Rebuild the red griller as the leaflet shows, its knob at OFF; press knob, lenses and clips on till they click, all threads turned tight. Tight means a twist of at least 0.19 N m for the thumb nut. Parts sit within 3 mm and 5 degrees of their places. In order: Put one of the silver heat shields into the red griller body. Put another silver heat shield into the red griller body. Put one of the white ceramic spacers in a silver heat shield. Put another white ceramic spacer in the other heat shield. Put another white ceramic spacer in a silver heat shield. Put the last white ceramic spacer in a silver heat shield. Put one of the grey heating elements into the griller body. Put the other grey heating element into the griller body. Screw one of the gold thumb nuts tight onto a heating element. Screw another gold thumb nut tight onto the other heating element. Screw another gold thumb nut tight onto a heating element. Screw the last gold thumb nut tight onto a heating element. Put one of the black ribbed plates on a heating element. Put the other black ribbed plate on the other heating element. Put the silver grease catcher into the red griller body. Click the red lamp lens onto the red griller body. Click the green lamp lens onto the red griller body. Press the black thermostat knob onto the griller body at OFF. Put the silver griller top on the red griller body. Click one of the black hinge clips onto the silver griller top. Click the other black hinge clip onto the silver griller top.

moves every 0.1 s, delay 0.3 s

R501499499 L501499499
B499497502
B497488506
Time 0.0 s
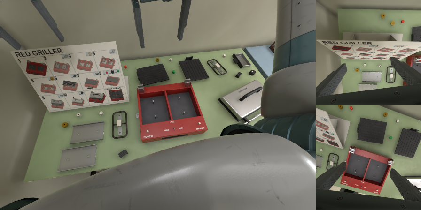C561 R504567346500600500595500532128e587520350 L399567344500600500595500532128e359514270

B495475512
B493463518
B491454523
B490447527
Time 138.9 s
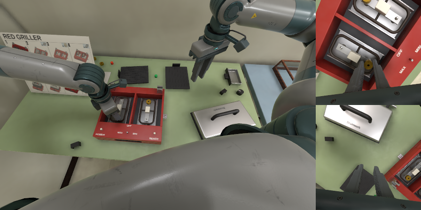C561 R544603336500600500413499451030e627550331 L451636305500600500548500412024e374537295

L500499499500565500500e505488502
L500498499500565500500
L500498499500565500500
L500498499501565500500e506489502
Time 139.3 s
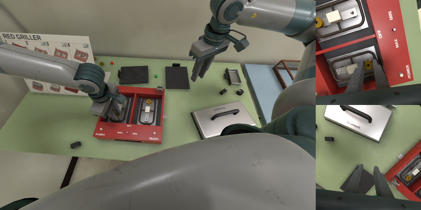C561 R544603336500600500413499451030e627550331 L451636305500600500467500405024e375533295

L500498499500565500500
L500498499500566500500
L500498499500566500500
L500498499501565500500e506488501
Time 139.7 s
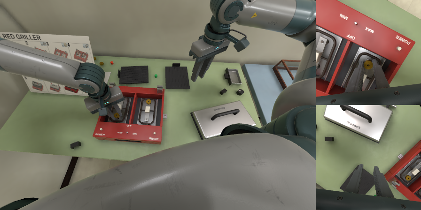C561 R544603336500600500413499451030e627550331 L451636305500600500409500459024e377529296

L500498499500565500500
L500498499500565500500
L500498499500557500500
L500498499500536500500
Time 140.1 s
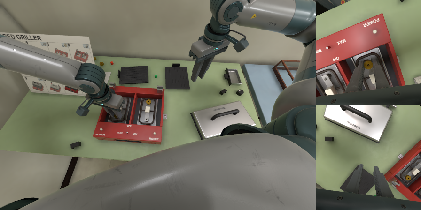C561 R544603336500600500413499451030e628550331 L451636305500600500408500540024e379525297

hold
hold
hold
L500498499501500499510
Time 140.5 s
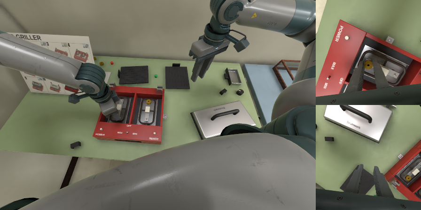C561 R544603336500600500413499451030e627550331 L451636305499600500455500589024e381522297

L500498499501500499506
hold
L499499499500500500500
L499500498500499500500
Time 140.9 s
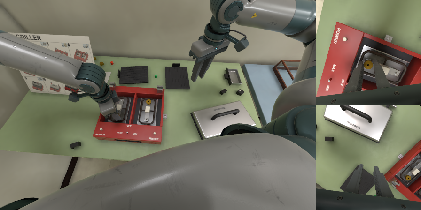C561 R544603336500600500413499451030e627550331 L452636305500600500458500591034e382522297

L499500498500481500500e499501500
L499500498500459500500
L499499499500443500500
L500499499500437500500
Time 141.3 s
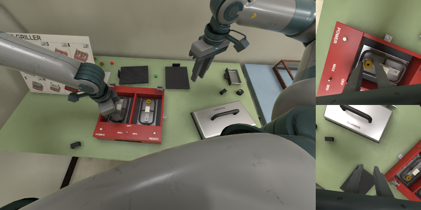C561 R544603336500600500413499451030e627550331 L451636305500600500456500590030e381522297

L500500499500435500500e494511499
L500500499500434500500
L499499499500434500500
L499499498500435500500e494510498
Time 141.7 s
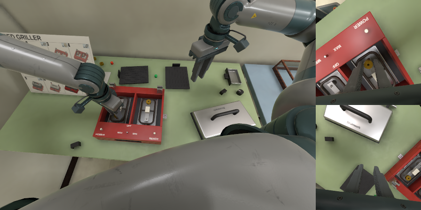C561 R544603336500600500413499451030e627550331 L451636305500600500409500541030e380524297

L499500498500435500500
L500500499500435500500
L500500499500435500500
L500499499500435500500e494510498
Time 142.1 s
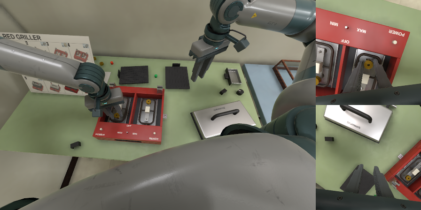C561 R544603336499600500413499451030e627550331 L451636305500600500408500460030e377528296

L499499499500435500500
L499499498500435500500
L499500499500434500500e496510498
L500500499500434500500
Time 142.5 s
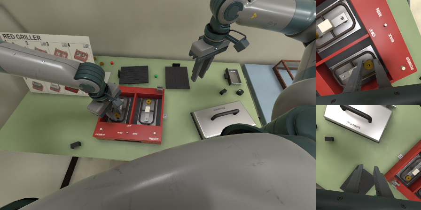C561 R544603336499600500413499451030e627550331 L452636305500600500467500406030e376532295

L500500499500435500500
L500499499500435500500
L499499498500435500500
L499499498500435500500e497510498
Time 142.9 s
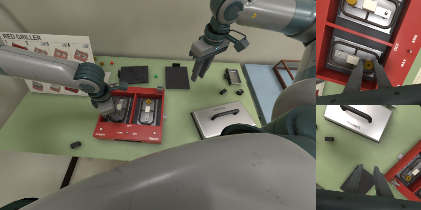C561 R544603336500600500413499451030e627550331 L452636305500600500547500412030e374536295

L499500499500435500500
L500499499500435500500
L500500499500434500500
L499499499500434500500e498510498
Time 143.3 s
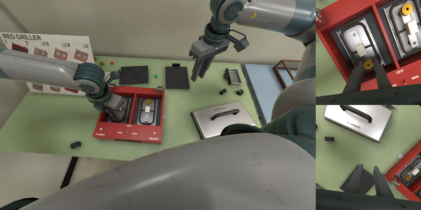C561 R544603336500600500413499451030e627550331 L451636305500600500597500474030e372541294

L500500499501435500500
L499499499501437500500
L500499498500453500500
hold
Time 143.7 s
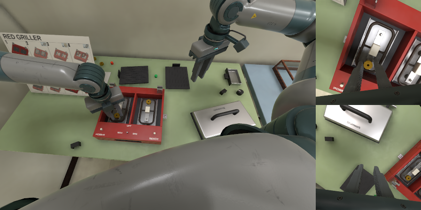C561 R544603336500600500413499451030e627551331 L451636305500600500584500554030e371545293

L499500499500492500500
L500500499501499499485
hold
L500499499
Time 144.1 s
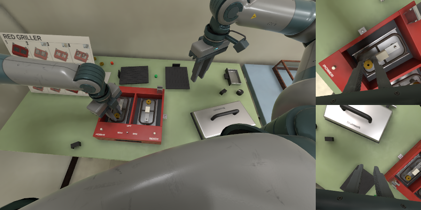C561 R544603336500600500413499451030e627551331 L452636305499600500547501588030e371548293

L500499499500500500500
L500499499500501500500
L500499499500518500500e501494501
L500499499500541500500
L500499499500558500500
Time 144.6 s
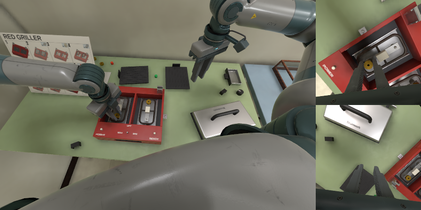C561 R544603336500600500413499451030e628551331 L451636305500600500547500589025e370548292

L500499499500564500500e502487502
L500499499500565500500
L500499499500565500500
L500499499500565500500
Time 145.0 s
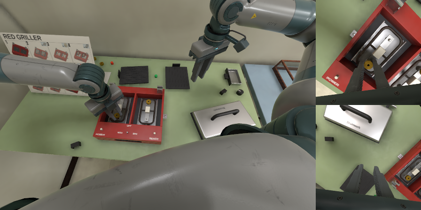C561 R544603336500600500413499451030e628551331 L451636305500600500578500563025e371546293

L500499499500565500500e505487503
L500499499501565500500
L500499499501565500500
L500499499501565500500
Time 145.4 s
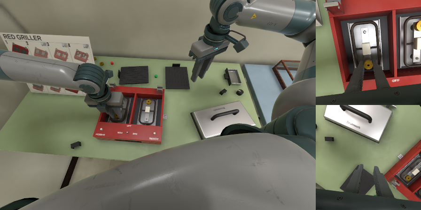C561 R544603336500600500413499451030e628551331 L451636305500600500599500486025e372542294

L500499499500566500500
L500499499500566500500e504488502
L500499499501565500500
L500499499501565500500
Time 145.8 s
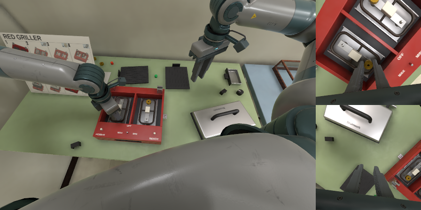C561 R544603336500600500413499451030e627551331 L451636305500600500557500418025e373538294

L500499499501565500500e505488502
L500499499501565500500
L500499499501565500500
L500499499501566500500
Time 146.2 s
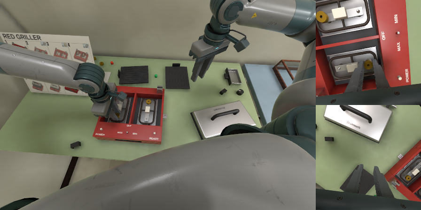C561 R544603336500600500413499451030e627550331 L451636305500600500478500402025e375533295

L500498499500566500500
L500498499500565500500e506488502
L500498499500565500500
L500498499500565500500
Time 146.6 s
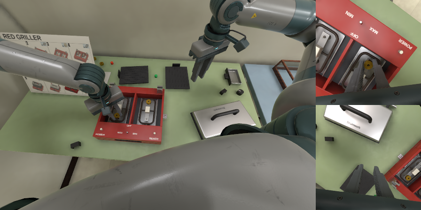C561 R544603336500600500413499451030e627550331 L451636305500600500413500450025e377530296

L500498499500565500500e505488501
L500498499500565500500
L500498499500564500500
L500498499500547500500
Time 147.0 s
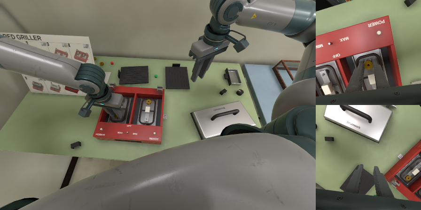C561 R544603336500600500413499451030e627551331 L451637305500600500404500530025e379526297

L500498499500525500500
hold
hold
hold
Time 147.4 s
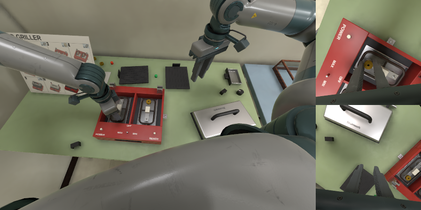C561 R544603336500600500413499451030e627550331 L451636305499600500451500587025e381522297

L500498499500500499510
L500498499500500499505
L500498499500498500500
L500499499501481500500e499500500
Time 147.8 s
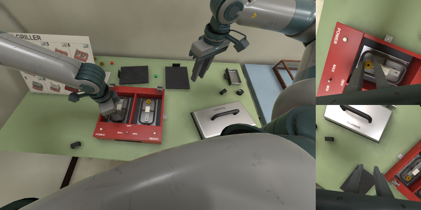C561 R544603336500600500413499451030e627550331 L451636305499600500458500591025e382522297

L499500499500459500500
L499500498500443500500
L499500498500437500500
L499500498500435500500e496511499
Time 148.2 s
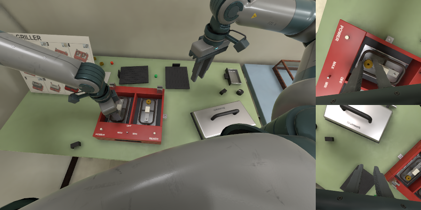C561 R544603336499600500413499451030e627550331 L452636305500600500446500584030e381522297

L500500499500435500500
L500499499500435500500
L500499499500435500500
L499499499500434500500
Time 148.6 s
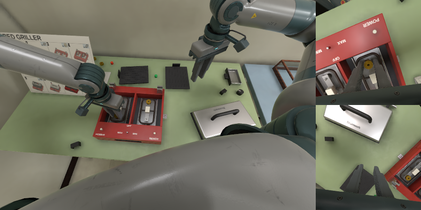C561 R544603336500600500413499451030e627550331 L451636305500600500402500521030e379525297

L499499499500434500500e495510498
L499500498500435500500
L500500499500435500500
L500500499500435500500
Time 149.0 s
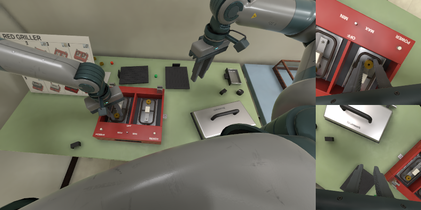C561 R544603336499600500413499451030e627550331 L451636305500600500419500442030e377529296

L499500499500435500500e495510498
L499499499500435500500
L499499498500435500500
L500499498500435500500
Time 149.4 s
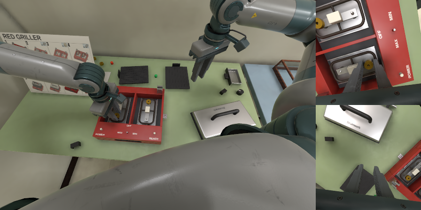C561 R544603336499600500413499451030e627550331 L452636305500600500487500401030e375533295

L500500499500435500500e497510499
L499500499500434500500
L499500499500434500500
L499499498500435500500
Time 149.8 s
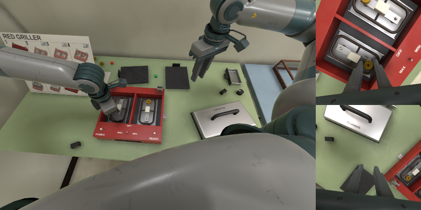C561 R544603336499600500413499451030e627550331 L452636305500600500564500423030e373537294

L500499499500435500500e496510498
L500499499500435500500
L500499499500435500500
L500499499500435500500
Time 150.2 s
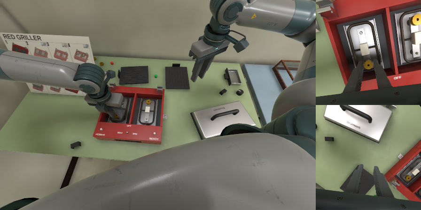C561 R544603336500600500413499451030e627551331 L451636305500600500600500495030e372542294

L499500498500436500500e495510497
L499500499501453500500
L499500498501475500500
hold
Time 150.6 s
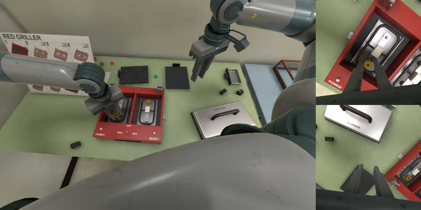C561 R544603336499600500413499451030e627550331 L452636305499600500572501570030e371546293

L500499499500499499486
hold
L500499499500500500500
hold
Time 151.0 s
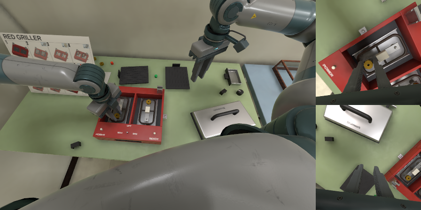C561 R544603336500600500413499451030e627551331 L451636305499600500546500589030e371548293

L500499499500502500500
L500499499500519500500
L500499499500541500500
L500499499500557500500e502489502
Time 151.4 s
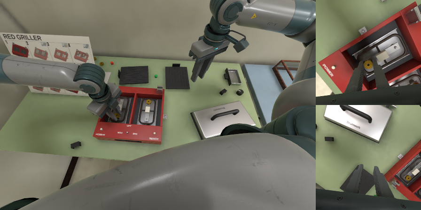C561 R544603336500600500413499451030e628551331 L452636305500600500546500589025e371548293

L500499499500563500500
L500499499500565500500
L500499499500565500500e503490502
L500499499500565500500
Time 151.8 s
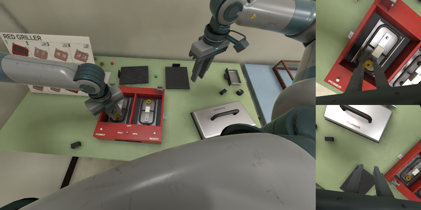C561 R544603336500600500413499451030e628551331 L452636305500600500584500555025e371546293

L500499499500565500500e505487503
L500499499500566500500
L500499499501566500500
L500499499501565500500
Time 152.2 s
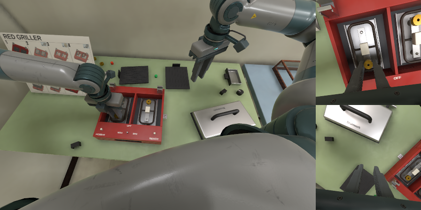C561 R544603336500600500413499451030e628551331 L451636305500600500597500476025e372542294

L500499499500565500500e504488502
L500499499500565500500
L500499499500565500500
L500499499500565500500e504488502
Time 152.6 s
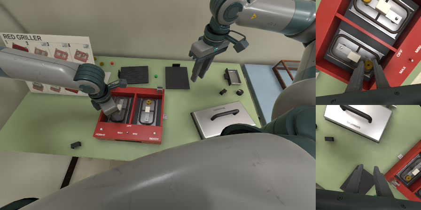C561 R544603336500600500413499451030e627551331 L451637305500600500557500418025e373538294

L500499499500566500500
L500499499500566500500
L500499499500565500500
L500499499500565500500e506488502
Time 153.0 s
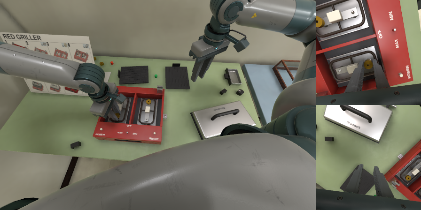C561 R544603336500600500413499451030e628551331 L451636305500600500469500405025e375534295

L500499499500565500500
L500499499500565500500
L500499499500565500500
L500499499500566500500e506488502
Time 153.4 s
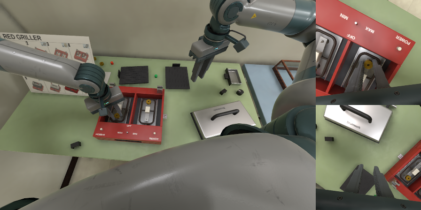C561 R544603336500600500413499451030e628550331 L451636305500600500409500459025e377530296

L500499499500566500500
L500498499500565500500
L500498499500563500500
L500498499500547500500e504492501
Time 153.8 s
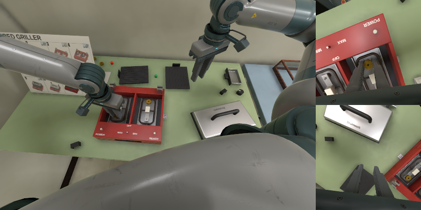C561 R544603336500600500413499451030e627550331 L451636305500600500408500539025e379526297

L500498499501525500500
hold
hold
hold
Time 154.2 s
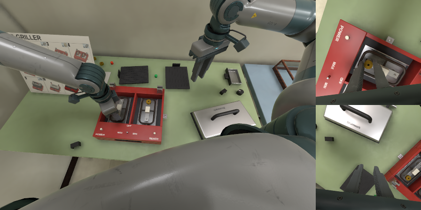C561 R544603336500600500413499451030e627550331 L451636305499600500454500589025e381522297

L500498499500500500510
L500498499500500500505
hold
hold
L499500499500491499500
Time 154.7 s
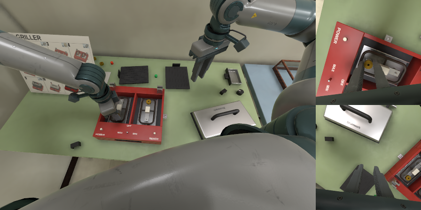C561 R544603336500600500413499451030e627550331 L452636305499600500457500590033e382522297

L499500498500470499500
L499500498500450500500
L499500499500439500500e495509499
L500500499500436500500
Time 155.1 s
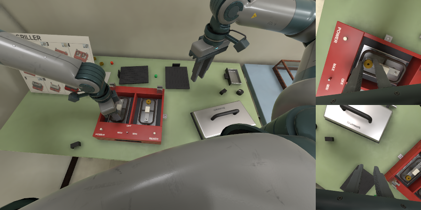C561 R544603336499600500413499451030e627550331 L451636305500600500455500589030e381521297

L500499499500435500500
L500499498500435500500
L499499499500435500500
L499500498500435500500e494510498
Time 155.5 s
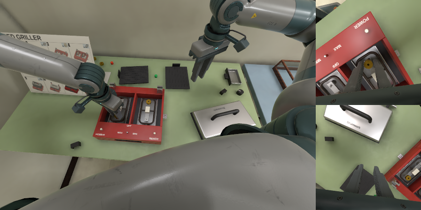C561 R544603336500600500413499451030e627550331 L451636305500600500408500540030e379525297

L499499499500435500500
L500500498500435500500
L500500499500435500500
L499499499500435500500e496511498
